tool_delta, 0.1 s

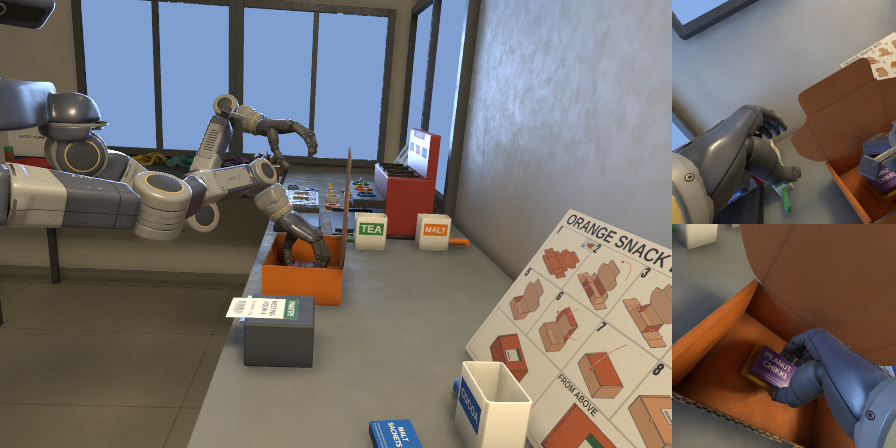R -51 388 1070, 0 100 0, 100 0 0, 46, tips 15 16 124, 21 76 125, 4 76 125, -12 76 121, -27 72 109. L -88 154 1246, 52 81 -27, -82 56 10, 62, tips 15 -8 125, 21 -86 126, 4 -86 126, -12 -86 121, -27 -88 109. Base. Camera 1204, 1 25 97, 100 -6 0

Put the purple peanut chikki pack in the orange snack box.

R500500500500500500505t500497500i500503500m500503500r500503500l500504500 L500500500500500500501t500500500i500500500r500500500l500500500 B500500500
